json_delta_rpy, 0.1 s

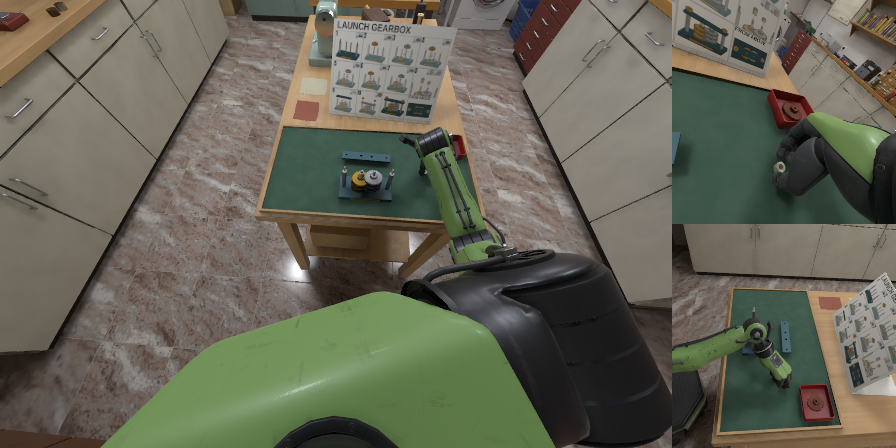R 519 -464 27, 0 0 -100, 45 -89 0, 21, tips 15 30 123, 24 66 125, 6 66 124, -10 40 65. Base. Camera 110 -18 639, 43 -13 -89, -29 -96 0

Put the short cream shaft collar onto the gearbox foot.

{"arm": {"position": {"x": -0.3, "y": 1.0, "z": -1.1}, "grip": 0.18}}
